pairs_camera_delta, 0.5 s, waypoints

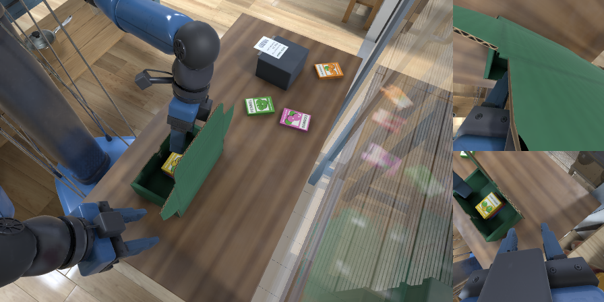R -150 140 517, 49 12 87, 49 78 -38, 46. L -98 -32 638, -22 63 74, -23 71 -67, 62. Base. Camera 668, 3 -48 -88

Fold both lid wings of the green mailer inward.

R: position x=+1 y=-1 z=+0 rotation rx=-0.1 ry=-0.1 rz=+0.0 | L: position x=+34 y=-78 z=-11 rotation rx=-19.0 ry=-40.9 rz=-10.4 grip=-23 | base forward=+0 left=+0 turn_left=+0.0
